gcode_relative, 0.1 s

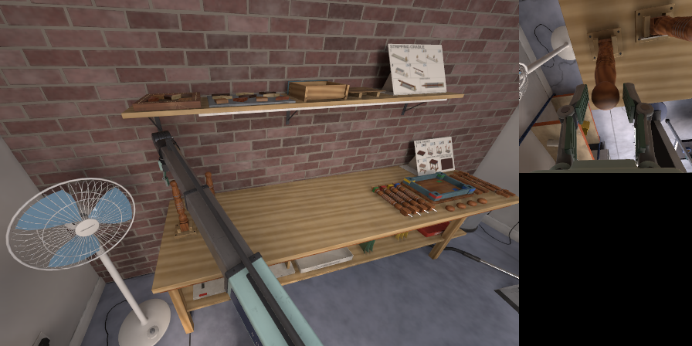R 941 351 336, 0 0 -100, -12 -99 0, 45. Base. Camera 42 147 872, 83 -22 -51, -26 -97 0

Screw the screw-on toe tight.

G91 G1 X0.0 Y0.0 Z0.0 A0.0 B0.0 C11.0 S45.4
